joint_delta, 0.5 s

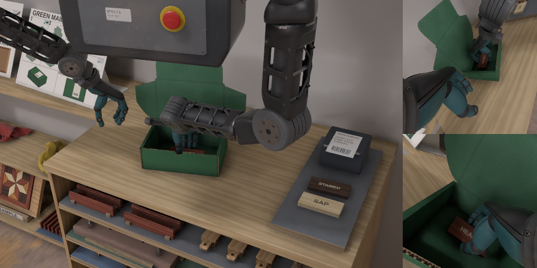R joints -3 6 -62 84 -36 -61 71, 297 66 24, 1 0 -100, 100 8 1, 50, tips 15 14 124, 21 80 126, 4 80 125, -13 79 122. L joints -1 80 -61 127 18 -28 31, 237 269 133, -11 11 -99, -71 69 16, 36, tips 15 -21 124, 21 -72 125, 4 -72 125, -12 -74 122. Torso joints 717. Base. Camera -904 -357 897, 81 24 -54, 28 -96 -2

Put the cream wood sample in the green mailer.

R483528510610523441443513t500494500i500506500m500506500r500508500 L500500500500500500500501t500500500i500500500m500500500r500500500 B500500500
